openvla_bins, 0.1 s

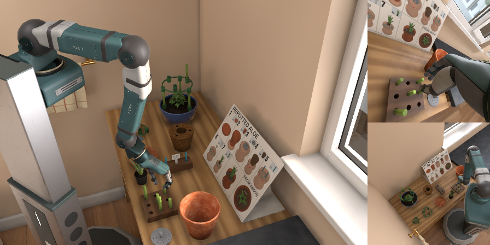R -89 234 1404, 3 80 60, 94 17 -28, 24, tips 15 27 125, 22 67 125, 4 66 126. Base. Camera 1164, -3 -80 -60

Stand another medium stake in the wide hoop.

127 135 123 128 132 130 65 128 128 128 128 128 128 128 128 128 128 128 128
